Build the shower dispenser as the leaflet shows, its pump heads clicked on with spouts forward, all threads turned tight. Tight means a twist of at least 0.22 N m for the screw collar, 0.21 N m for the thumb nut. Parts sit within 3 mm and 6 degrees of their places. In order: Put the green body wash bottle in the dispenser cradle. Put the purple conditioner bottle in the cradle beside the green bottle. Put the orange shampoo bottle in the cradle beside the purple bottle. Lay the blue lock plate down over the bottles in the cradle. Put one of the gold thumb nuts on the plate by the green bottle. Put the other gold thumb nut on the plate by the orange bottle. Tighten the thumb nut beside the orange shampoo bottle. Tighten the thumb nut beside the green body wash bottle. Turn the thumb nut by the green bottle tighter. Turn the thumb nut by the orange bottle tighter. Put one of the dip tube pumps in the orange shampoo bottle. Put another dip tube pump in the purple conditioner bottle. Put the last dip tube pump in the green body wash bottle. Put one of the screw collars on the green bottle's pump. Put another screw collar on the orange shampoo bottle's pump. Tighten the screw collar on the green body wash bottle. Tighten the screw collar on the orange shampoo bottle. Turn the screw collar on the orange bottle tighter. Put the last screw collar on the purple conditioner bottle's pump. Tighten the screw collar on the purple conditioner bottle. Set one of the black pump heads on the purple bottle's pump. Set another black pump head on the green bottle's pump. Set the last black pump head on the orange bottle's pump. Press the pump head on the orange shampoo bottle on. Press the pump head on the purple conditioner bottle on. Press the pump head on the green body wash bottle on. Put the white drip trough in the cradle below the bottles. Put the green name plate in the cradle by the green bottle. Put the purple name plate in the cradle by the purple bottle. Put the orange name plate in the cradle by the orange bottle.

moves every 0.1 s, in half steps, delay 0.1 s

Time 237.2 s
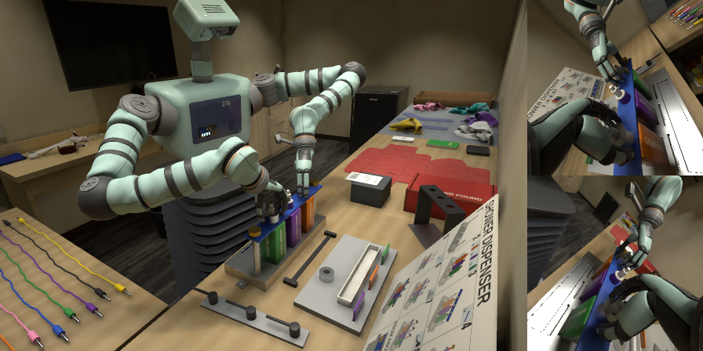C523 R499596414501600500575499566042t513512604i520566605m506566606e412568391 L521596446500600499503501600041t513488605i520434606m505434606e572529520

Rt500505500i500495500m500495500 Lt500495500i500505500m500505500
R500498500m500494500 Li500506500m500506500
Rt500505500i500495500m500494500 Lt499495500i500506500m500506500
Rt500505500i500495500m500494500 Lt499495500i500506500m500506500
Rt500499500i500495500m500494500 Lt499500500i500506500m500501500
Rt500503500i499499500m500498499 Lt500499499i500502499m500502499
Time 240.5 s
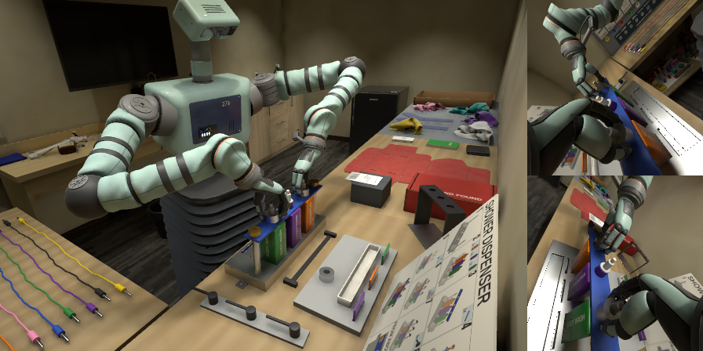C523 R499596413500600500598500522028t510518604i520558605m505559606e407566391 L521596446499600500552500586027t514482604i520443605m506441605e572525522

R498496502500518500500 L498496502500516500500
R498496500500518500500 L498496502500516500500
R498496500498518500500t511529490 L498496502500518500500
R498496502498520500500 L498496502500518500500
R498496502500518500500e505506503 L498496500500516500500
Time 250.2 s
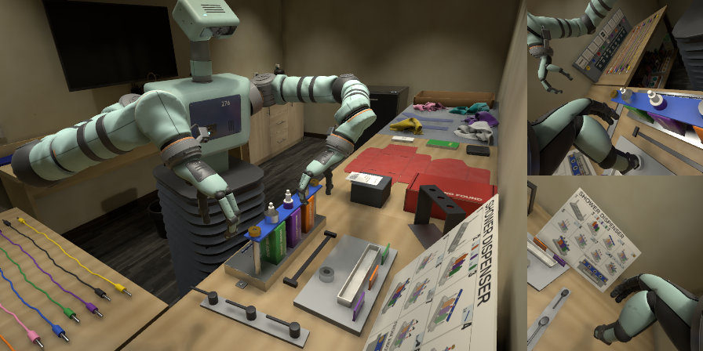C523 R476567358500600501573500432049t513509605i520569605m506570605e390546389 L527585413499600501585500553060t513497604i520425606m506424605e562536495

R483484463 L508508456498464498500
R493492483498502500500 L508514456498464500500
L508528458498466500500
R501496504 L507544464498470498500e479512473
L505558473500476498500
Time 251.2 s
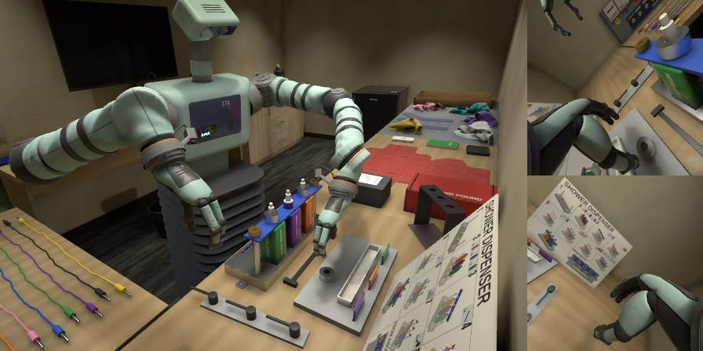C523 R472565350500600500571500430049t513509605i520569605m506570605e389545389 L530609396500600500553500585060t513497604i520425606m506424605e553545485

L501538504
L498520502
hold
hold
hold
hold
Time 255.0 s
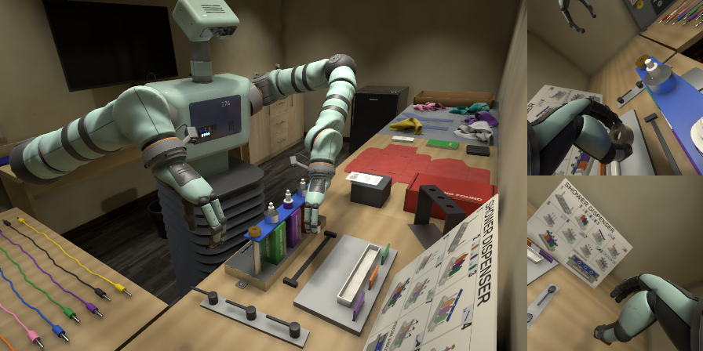C523 R473565351500600500571500430049t513509605i520569605m506570605e389545389 L522599409499600499524501597029t513482604i520441605m505441605e554518490

L470434555502466500500
L471436552500466500500
L471434550500466500500
L471440550502466500500
L474462544502470500500
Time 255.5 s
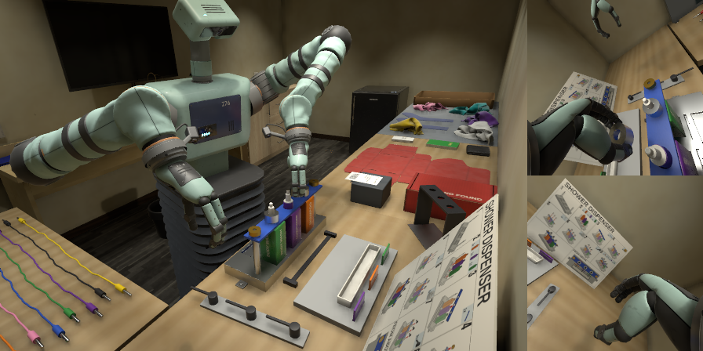C523 R473565351500600500571500430049t513509605i520569605m506570605e389545389 L514582423499600499491501600029t513482604i520441605m505441605e551500498

L480490534502478500500
L490516520502488500500
L497528507500496500500
L500520502
hold
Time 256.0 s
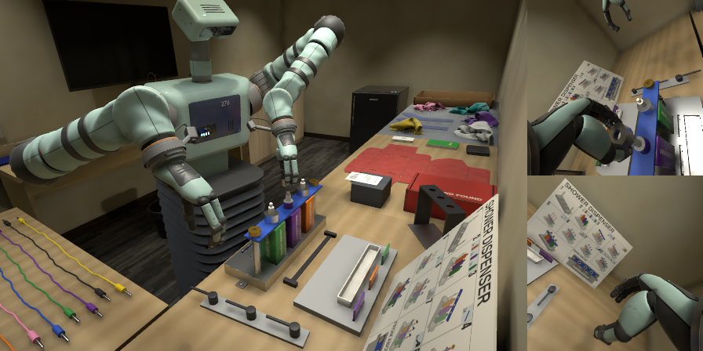C523 R473565351500600500571500430049t513509605i520569605m506570605e389545389 L510581430499600500474500597029t513482604i520441605m505441605e548496497

hold
hold
L498508502t500484496
L500518502
L500526502
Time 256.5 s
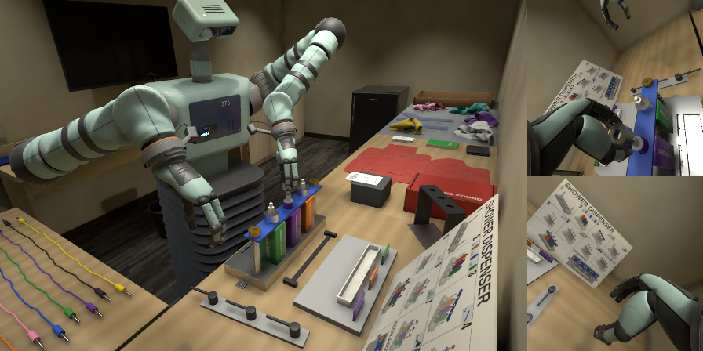C523 R473565351500600500571500430049t513509605i520569605m506570605e389545389 L510583430499600500474500597029t513482604i520441605m505441605e548497496

L500530502
L500526502500494500500
L501518504500486500500e490510481
L501510504500478500500e482502479
L500504502498472500500e478500478
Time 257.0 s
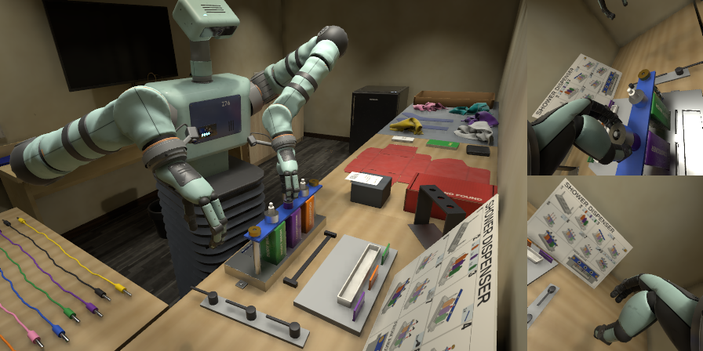C523 R473565351500600500571500430049t513509605i520569605m506570605e389545389 L510591430499600500469500595029t512482604i520441605m505441605e548502492

L500500502498468498500
L501498506500466498500
L499498506500464500500
L497498505500464500500
L498498502500464500500
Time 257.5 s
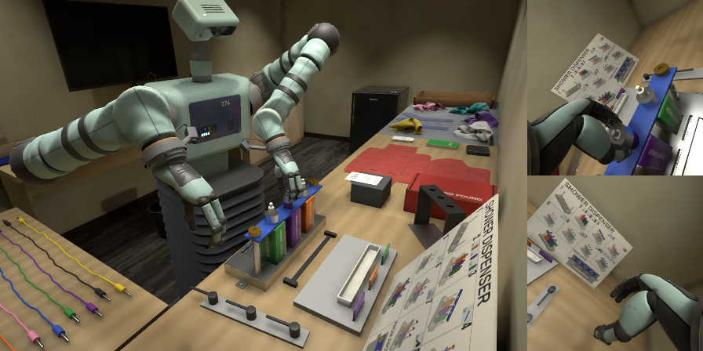C523 R473565351500600500571500430049t513509605i520569605m506570605e389545389 L510592430500600499439500579029t512482604i520441605m505441605e538499485

L498498500500464500500
L500498500500466500500
L502498502500470500500
L503500504500476498500
L501502506500480498500
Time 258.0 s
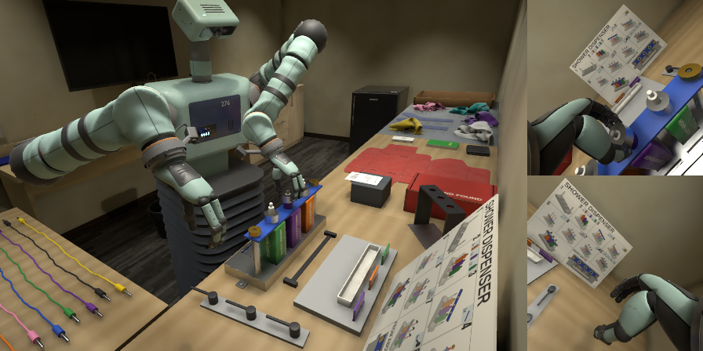C523 R473565351500600500571500430049t513509605i520569605m506570605e389545389 L510592430500600499418500558029t512482604i520441605m505441605e531498481

L499500504
L498496502500498500500
hold
hold
L501498504
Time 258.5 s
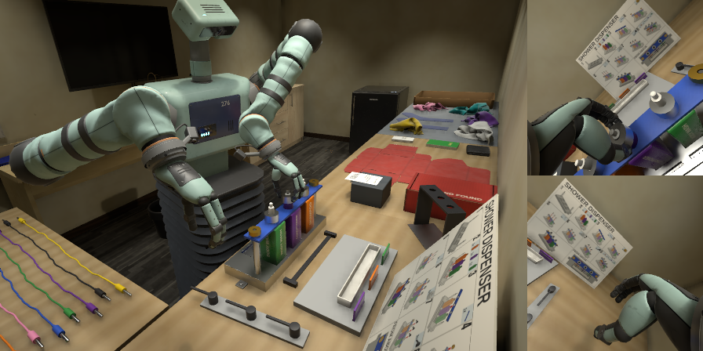C523 R473565351500600500571500430049t513509605i520569605m506570605e389545389 L510592430500600500413501550029t512482604i520441605m505441605e528497480

Le535530500
Le563562500
Le570576503
Le560580503
Le554584506
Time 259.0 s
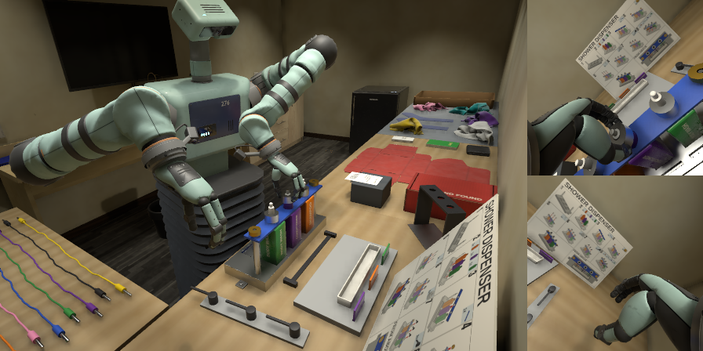C523 R473565351500600500571500430049t513509605i520569605m506570605e389545389 L510592430500600500413500550029t512482604i520441605m505441605e538508480

Le546590506
Le527560505
hold
hold
hold
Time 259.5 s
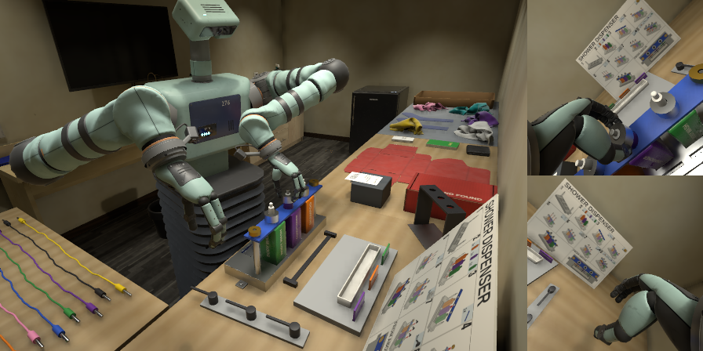C523 R473565351500600500571500430049t513509605i520569605m506570605e389545389 L510592430500600500414501550029t512482604i520441605m505441605e548524482

hold
L500502502t502481495i500509498m500510496
L500508502t502477493i499511497m500512495
L501510504
L501510504t503476493
L500510502500506502500
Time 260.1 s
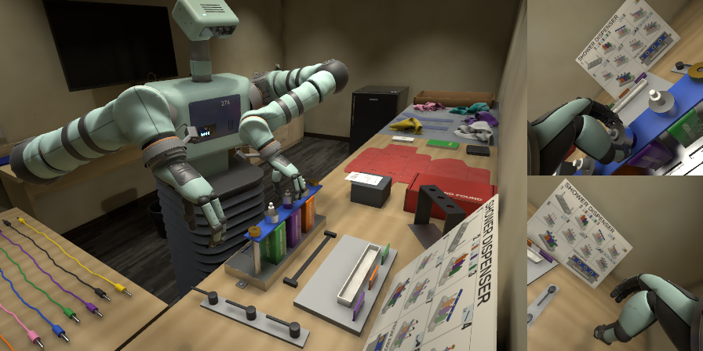C523 R473565351500600500571500430049t513509605i520569605m506570605e389545389 L510593430501600499414501550028t512483604i520442605m505442604e547524481

L500508502500518502500
L501508504500534502500
L499508504502550502500
L496508503502576502500
L498498502500596502500
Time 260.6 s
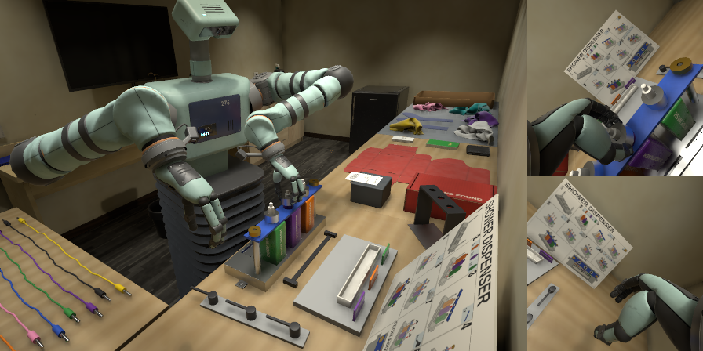C523 R473565351500600500571500430049t513509605i520569605m506570605e389545389 L510595430500600500429500570028t514483604i520442605m505442604e553530486

L499498506500606502500
L499500504498608500500
L497500505498608500500t500476493m500511497
L497498505500608502500
L499498504500608502500e507516515
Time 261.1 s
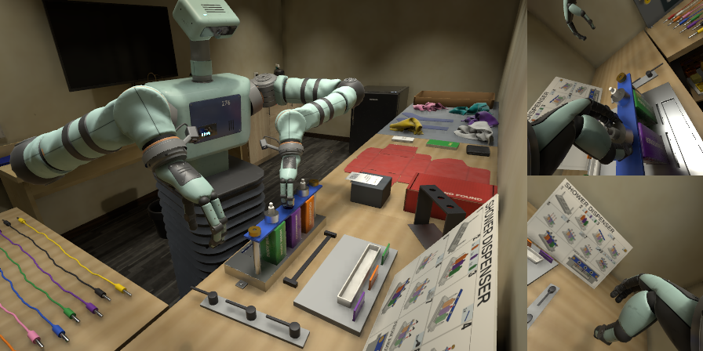C523 R473565351500600500571500430049t513509605i520569605m506570605e389545389 L510595430501600501518499598028t513482604i520442605m505441604e567540504

L498498502498606502500
L498498502501606504500
L499498504501608504500
L497498505500608502500
L497498505500606502500
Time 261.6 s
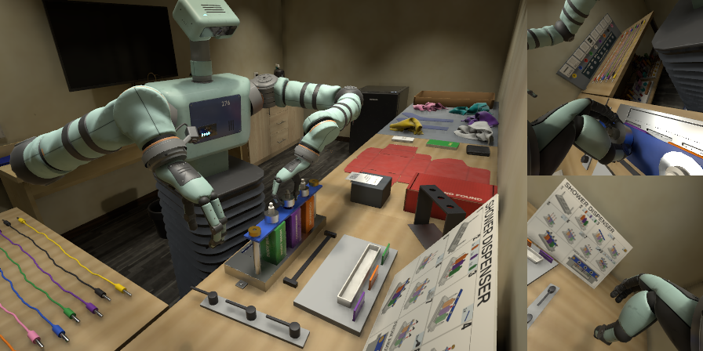C523 R473565351500600500571500430049t513509605i520569605m506570605e389545389 L510595430501600501597499526028t512482604i520442605m505441605e562548497

L497498505502606502500
L497496505502600500500
L497496505500562500500
L497496505500522500500
hold
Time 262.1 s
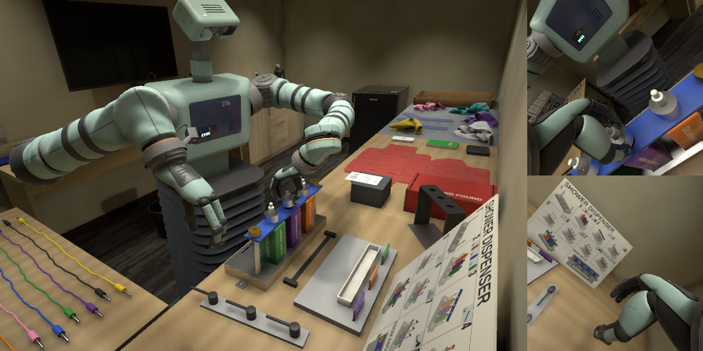C523 R473565351500600500571500430049t513509605i520569605m506570605e389545389 L510595430500600501587500451028t512482604i520442605m506441605e552548484

hold
L499496504500494500500t502481495i499507498m499509497
L498498502500482500500t501494499i500503499m500503499
L498498502500448500500t500501500i500499500m500499500
L501498504500416498500t500501500
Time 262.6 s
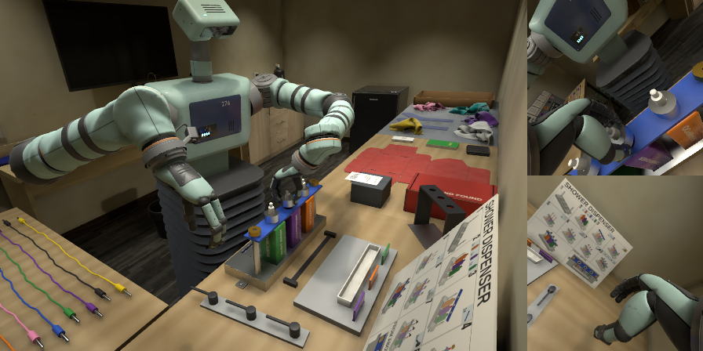C523 R473565351500600500571500430049t513509605i520569605m506570605e389545389 L510595430500600501592500460030t512484604i520442605m505441605e555549488

L503498504500402500500t500501500i500498500m500498500e551500566
L502496502498400500500t501501500i500497500m500498500
L500496502498398500500t501504500i500494500m500495500
L500496502498398500500t501503500m500495500
L500496502498400500500
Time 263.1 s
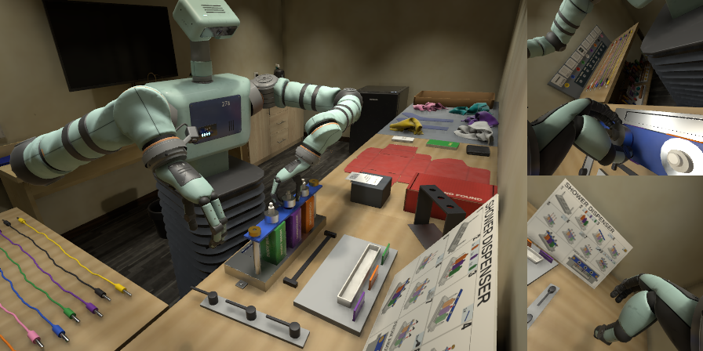C523 R473565351500600500571500430049t513509605i520569605m506570605e389545389 L510595430501600501591499542036t512486604i520438605m505437605e565546502

L499498504498402500500i500498500
L497498505498400500500
L498496502498398500500
L500496500498398500500
L500496500498398500500t500499500
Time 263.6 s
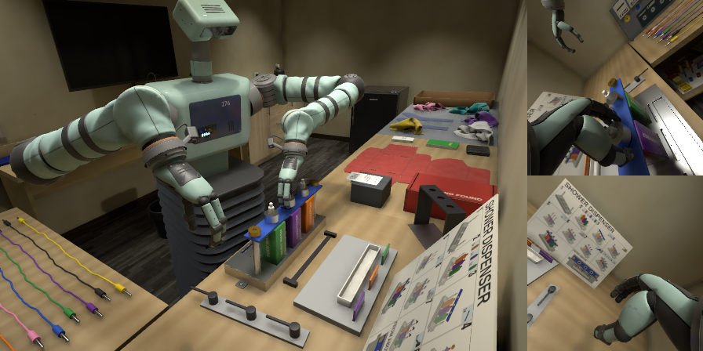C523 R473565351500600500571500430049t513509605i520569605m506570605e389545389 L510595431500600501518499598042t512488604i520434605m505434605e567537504

L500496500500400498500
L500496500500400498500
L500496502500398498500
L500494502500406498500
L500494502499442496500
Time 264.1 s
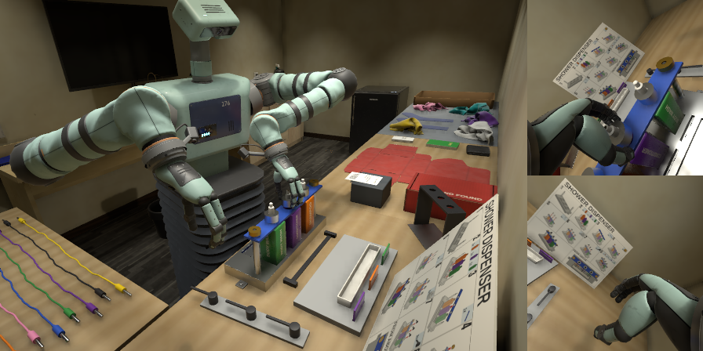C523 R473565351500600500571500430049t513509605i520569605m506570605e389545389 L510595430499600500429499571041t513487604i520434605m505434605e554529486

L501496504502478498500
hold
hold
hold
hold
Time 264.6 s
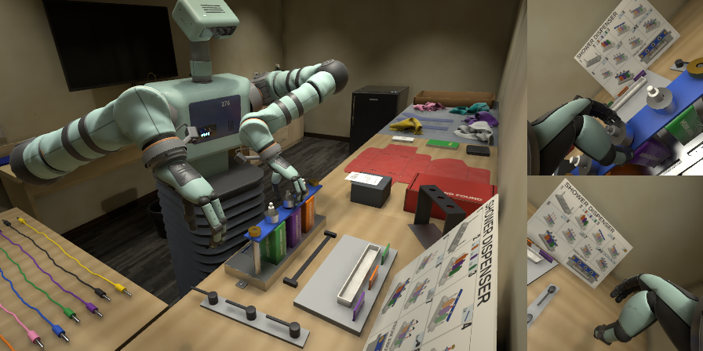C523 R473565351500600500571500430049t513509605i520569605m506570605e389545389 L510595430500600500413500550041t513487604i520434605m505434605e547524481

L498498500
hold
hold
hold
L501498504500502500500t500495500i500505500m500505500
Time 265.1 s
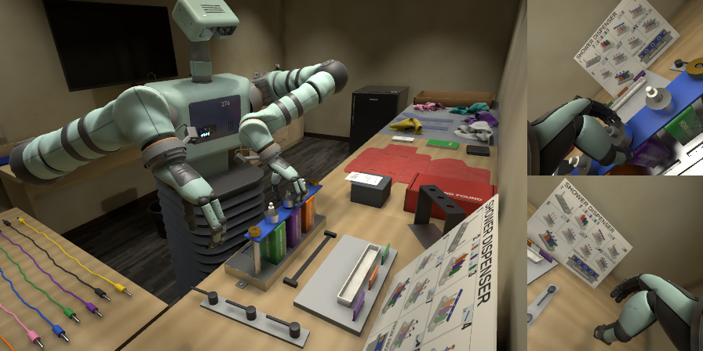C523 R473565351500600500571500430049t513509605i520569605m506570605e389545389 L510595430500600500413500550041t513487604i520434605m505434605e547524481

L500498502500504500500
L498496502500508500500m500505500
L499496504500510500500t500496500i500504500m500505500
L501498504500520500500t500496500i500499500m500501500
L501498504500536500500t500499500i499500500
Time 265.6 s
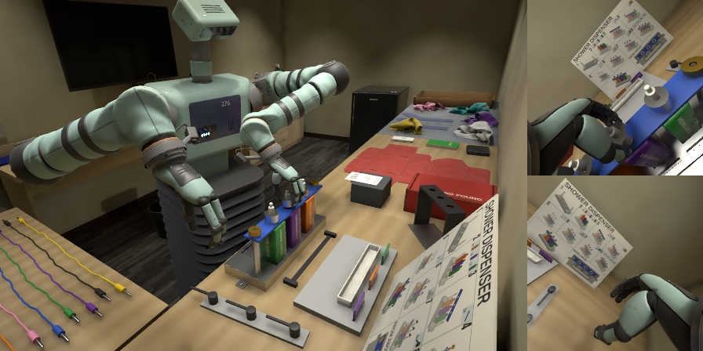C523 R473565351500600500571500430049t513509605i520569605m506570605e389545389 L510595430500600500417500556032t513483605i521438605m505439606e548525482

L499498504500562500500t500491498i499504499m500504498
L498498502500584502500t501483495i499510498m500509497
L500498502498592502500t502477493i499513497m500513496
L501498504498596500500t502479493
L499498504500596500500t502478493i498513497m500513496
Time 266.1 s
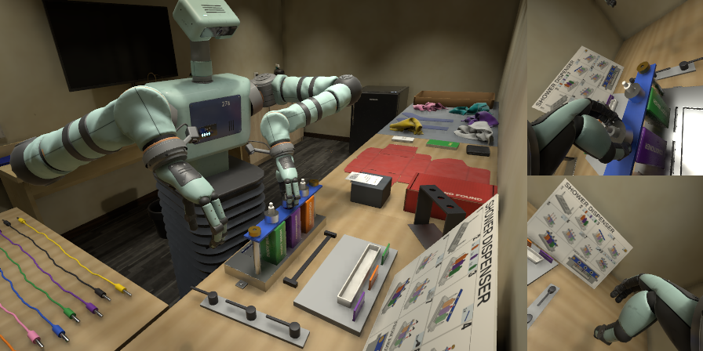C523 R473565351500600500571500430049t513509605i520569605m506570605e389545389 L510595430500600501482499598028t513480604i521439605m505439605e564538499

L498498502500596500500
L498498502500598502500
L498496502500598502500
L498496502500596500500
L498496502498596500500
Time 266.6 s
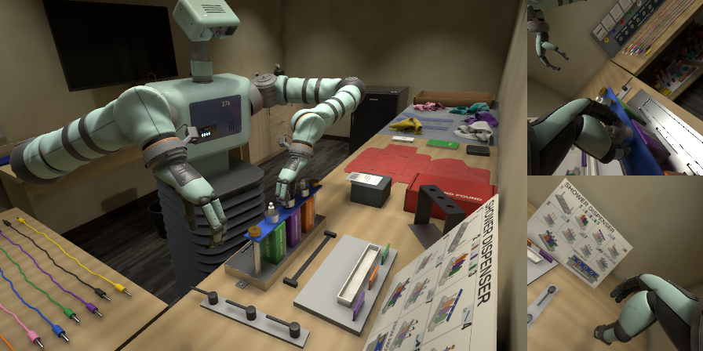C523 R473565351500600500571500430049t513509605i520569605m506570605e389545389 L510595430500600501560499580028t513480604i520440605m505440605e568540506

L496496503498596500500
L497496505500598500500
L497496505500598500500
L497496505500598502500
L497496505500598500500
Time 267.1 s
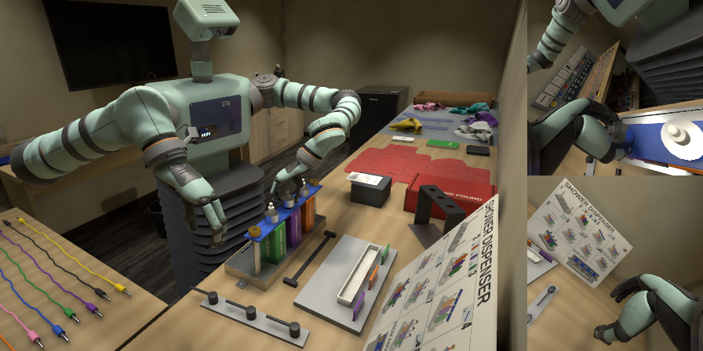C523 R473565351500600500571500430049t513509605i520569605m506570605e389545389 L510595430500600500600500501028t513481604i520440605m505440605e562548496

L497496505500590498500
L497496505500556498500
Lt501476492i499510497m500511496
hold
hold
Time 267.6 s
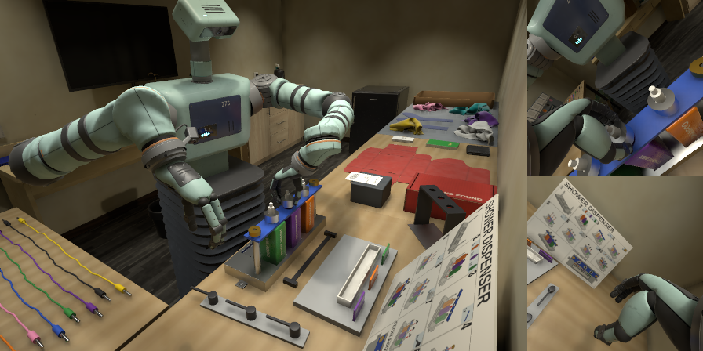C523 R473565351500600500571500430049t513509605i520569605m506570605e389545389 L510596430500600500587500450028t514481604i520441605m505441605e552547484

L499496504502494498500t500482495i499508498m500508497
L499498504502484498500t500494499i499503500m500503499
L499498506500450498500t501501500i500499500m500499500
L499498506500416500500t501501500m500499500
L501498504500402500500t501501500i500497500m500498500e551498568
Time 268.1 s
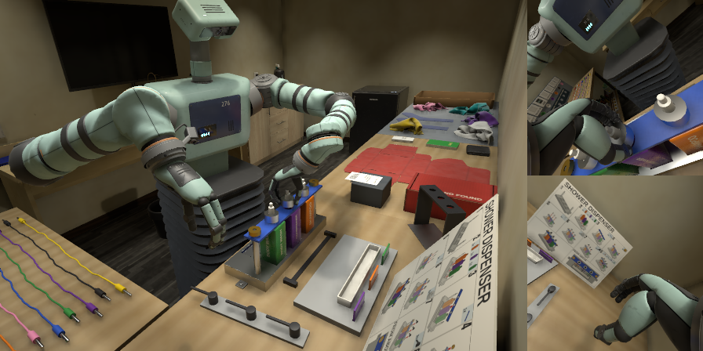C523 R473565351500600500571500430049t513509605i520569605m506570605e389545389 L510596430501600501597499476031t512484604i521440605m505440605e555548488

L503498504498400500500t501501500i500497500m500497500
L501498504498400500500t501504500i500495500m500495500
L499498504500398500500t500503500
L500496502498398500500m500497500
L500496502498402500500
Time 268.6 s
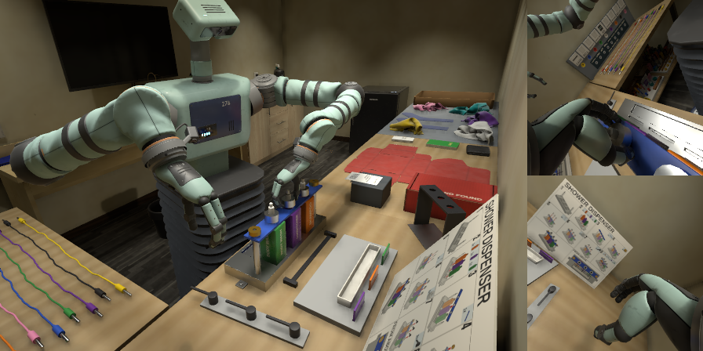C523 R473565351500600500571500430049t513509605i520569605m506570605e389545389 L510596430501600501575499567040t513488604i521435605m505435605e566543504

L499496504500402500500
L498496502498400500500
L498496500498398498500
L500496500498398498500
L500496500498398498500
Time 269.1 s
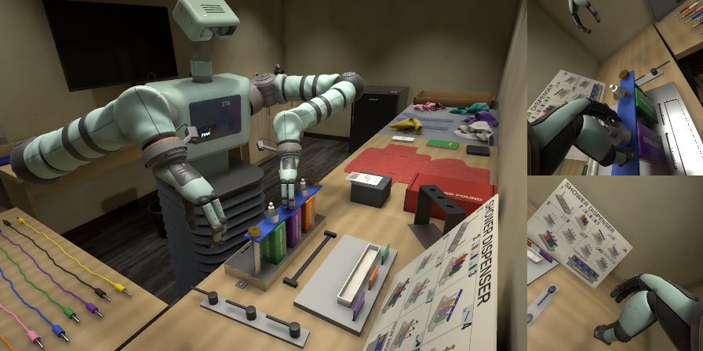C523 R473565351500600500571500430049t513509605i520569605m506570605e389545389 L510596430500600501489499599041t513488604i521434605m505434605e565535501

L500496500500398498500
L500496500500398498500
L500496502500406498500
L501494504500442498500
L501494504502480498500
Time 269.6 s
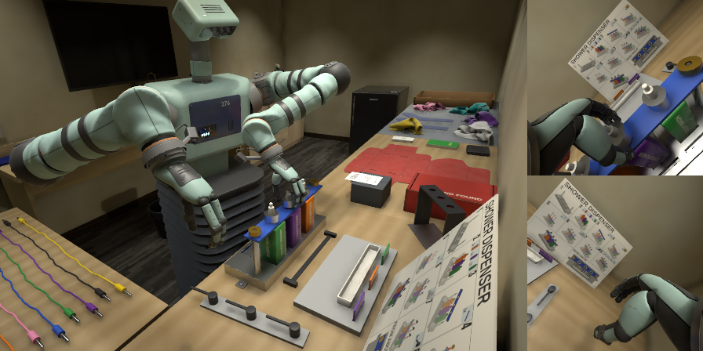C523 R473565351500600500571500430049t513509605i520569605m506570605e389545389 L510596430499600499416500554041t513488604i521434605m505434605e549526482

hold
L501498504
Lt500496500i499502500m500503500
Lt500494500i499505500m500505500
L498496502500504500500m500505500
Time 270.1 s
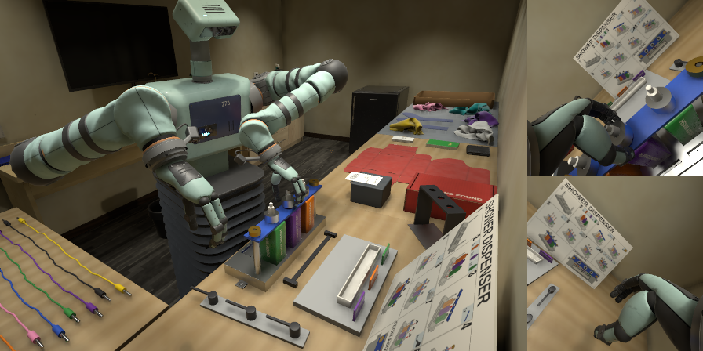C523 R473565351500600500571500430049t513509605i520569605m506570605e389545389 L510596430500600500414500550036t513485604i520436605m505436605e547524481

L500498502500508500500t500495500i500504500m500505500
L501498504500510500500t500496500i500499500m500500499
L501496504500520500500t500496499i500501500m500502499
L501498504500534500500t500487497i499506499m500506498
L501498504500560500500t501479494i499511498m500512497
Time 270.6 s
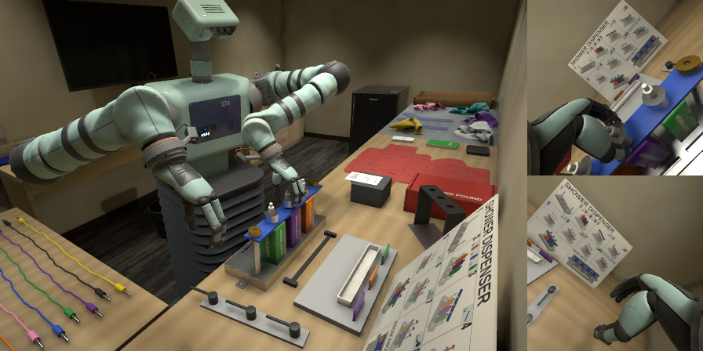C523 R473565351500600500571500430049t513509605i520569605m506570605e389545389 L510596430500600500421500562031t514482604i520438605m505438605e549525482

L499498504500584502500t501478493i499512497m500512496
L501498504500594502500t501478493i499513497m500513496
L501498504500596500500
L498498502498596500500t501478493
L498498502500598502500
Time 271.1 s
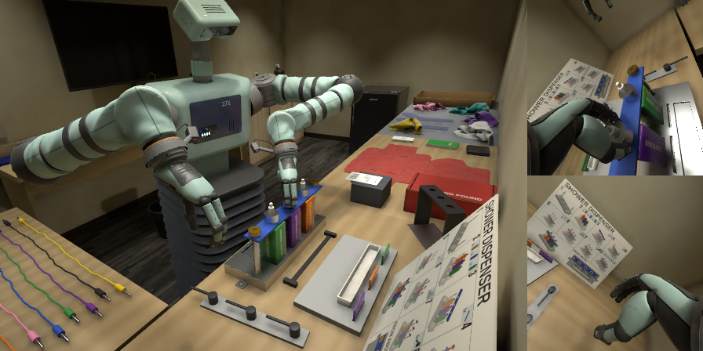C523 R473565351500600500571500430049t513509605i520569605m506570605e389545389 L510596430501600501491499600029t513481604i520439605m506440605e563537498

L498498502500598502500
L498498502500596502500
L498498502500596500500
L498496502498596500500
L498496502498596500500
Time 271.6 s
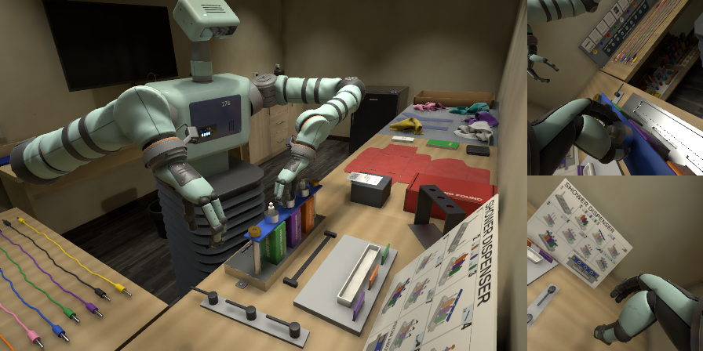C523 R473565351500600500571500430049t513509605i520569605m506570605e389545389 L510596430501600501574499568028t513481604i520440605m506440605e567539505

L496496503500598502500
L496496503500598502500
L496496503500598500500
L497496505500598498500
L497496505500590498500
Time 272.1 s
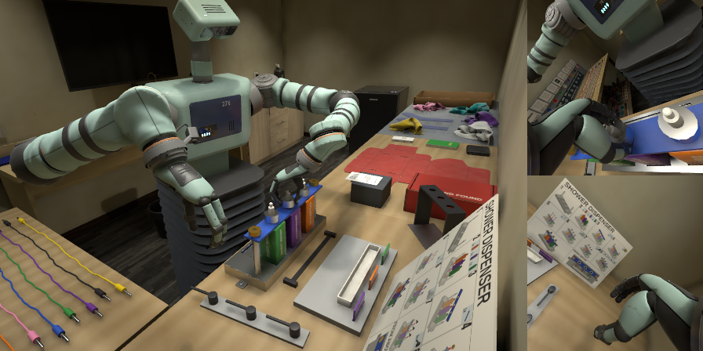C523 R473565351500600500571500430049t513509605i520569605m506570605e389545389 L510596430500600501598500482028t513481604i520440605m506440605e559548492

L497496505500556500500
Lt502476493i499510498m499510497
L499496506500504498500
hold
Lt501481495i499508498m500507497
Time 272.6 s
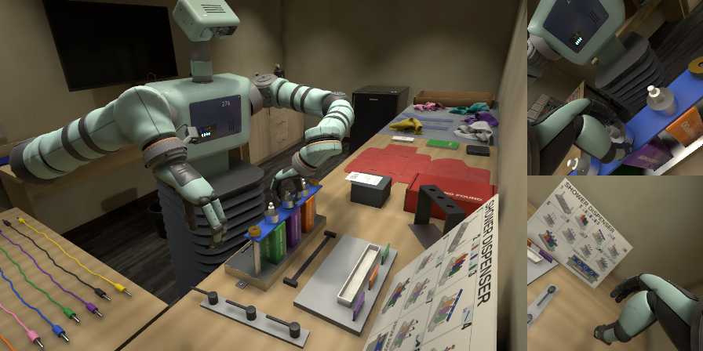C523 R473565351500600500571500430049t513509605i520569605m506570605e389545389 L510596430499600500587501450029t514482604i520440605m505441605e552547484

L499498504502494498500t500494499i500503499m500503499
L499498504502482498500t500501500i500499500m500499500
L499498504500450498500t500501500m500499500
L499498504500416498500t500501500i500498500m500498500e547502556
L501498506500402498500t501501500i500497500m500497500
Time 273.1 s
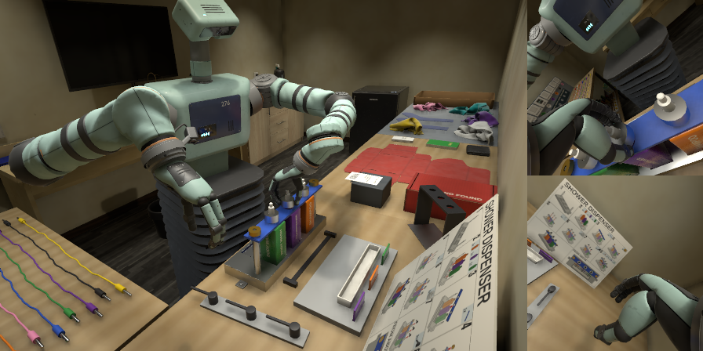C523 R473565351500600500571500430049t513509605i520569605m506570605e389545389 L509596430500600501597500476033t513485605i520439605m505440605e555548487

L503498506498400500500t501504500i500495500m500495500
L501498504498400500500t500504500
L500498502498398500500t499502500m500497500
L500498502498400500500
L499496504498404500500
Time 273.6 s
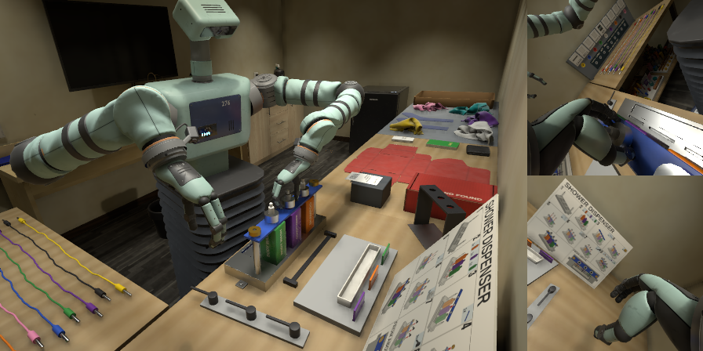C523 R473565351500600500571500430049t513509605i520569605m506570605e389545389 L510596430501600501575499566041t513488605i520434605m505435605e566542504

L497496505500404500500
L498496502500402500500
L500496500498400500500
L500496500498398498500
L500496500498398498500
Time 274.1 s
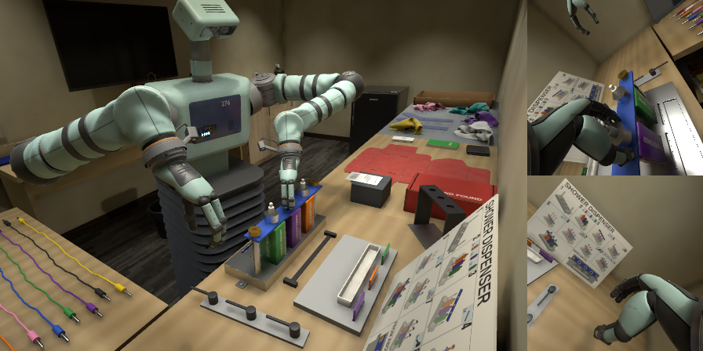C523 R473565351500600500571500430049t513509605i520569605m506570605e389545389 L510596430499600501482499598041t513488605i520434605m505434605e563534498

L500496500498398498500e441462424
L500496502500398498500
L498496502502404498500
L498496502501438496500
L501496504501476496500
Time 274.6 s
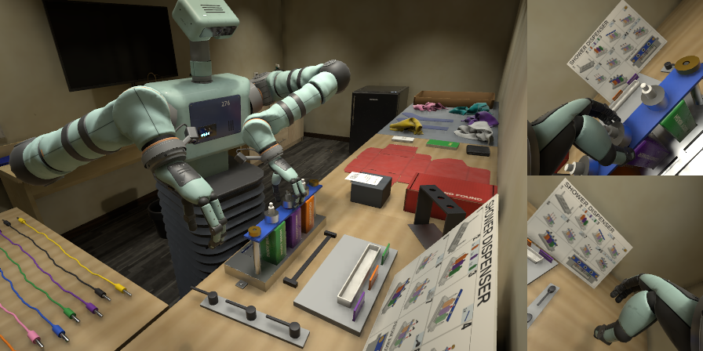C523 R473565351500600500571500430049t513509605i520569605m506570605e389545389 L509596430500600499416500554041t513488605i520434605m505434605e549525482

L503496506
L503496506500500500500
hold
L498498502t500497500i500502500m500502500
L498498500500502500500t500494500i500505500m500505500
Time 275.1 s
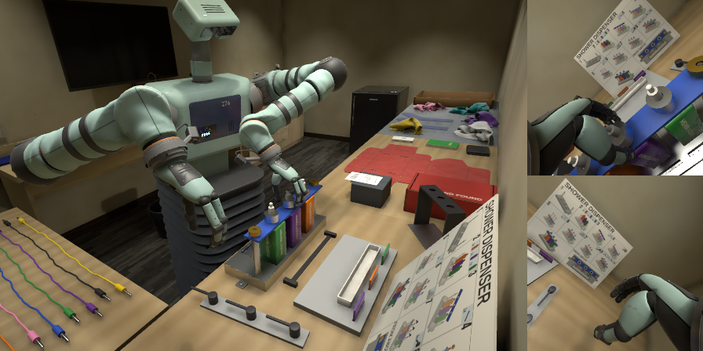C523 R473565351500600500571500430049t513509605i520569605m506570605e389545389 L510596430501600500413501550041t513488605i520434605m505434605e546522480

L498498502500504500500
L501498504500506500500t500495500i500504500m500505500
L501496504500510500500t500495500i500499500m501500500
L501496504500520500500t500498499i500501500m500501499
L501498504500532500500t500489497i499505499m500505498
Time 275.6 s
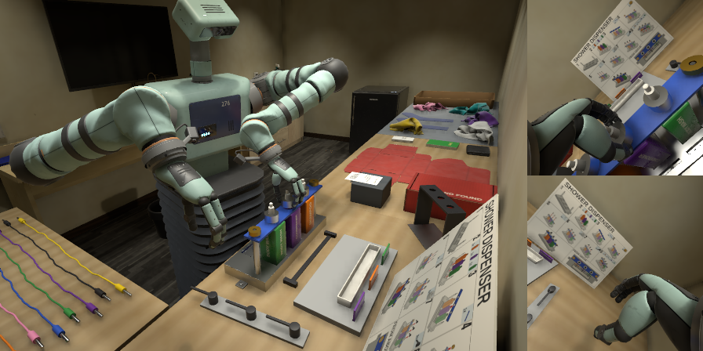C523 R473565351500600500571500430049t513509605i520569605m506570605e389545389 L510596430501600500417501556032t513482605i520437605m505438605e547523481

L498498502500558502500t501481495i499511498m500511497
L500498502500582502500t501477493i499513497m500512496
L501498504500594502500
L501498504500596500500i498512497m500512496
L499496504500596500500
